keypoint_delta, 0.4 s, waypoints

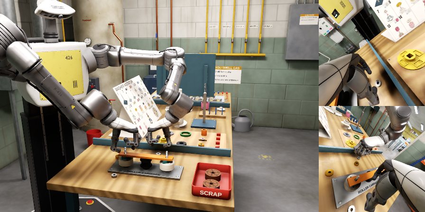R -130 442 983, 0 100 1, 92 0 39, 26, tips 15 20 123, 17 78 124, 7 47 81, -11 43 72. L -10 499 1148, 0 100 0, 97 0 -24, 26, tips 15 -21 122, 17 -78 124, 7 -47 81, -11 -43 71. Base. Camera 1324, 0 26 96, 100 1 0

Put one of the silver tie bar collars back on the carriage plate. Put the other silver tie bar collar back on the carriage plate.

R476499492502501512499501484t500505499i501495499m500500499r500500499 L500500500495500502505500499t501497500i500503499m500500499r500500500 B500500500
